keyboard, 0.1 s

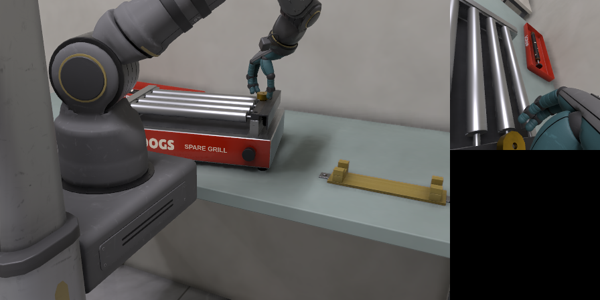R 85 254 1020, 0 100 0, -51 0 86, 45, tips 12 8 104, 18 66 105, 3 66 105. Base. Camera 398, 0 36 93, 100 -1 0

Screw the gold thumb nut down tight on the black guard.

> x2 thumb 0 -2 -1 index 0 -3 0 middle 0 -3 0
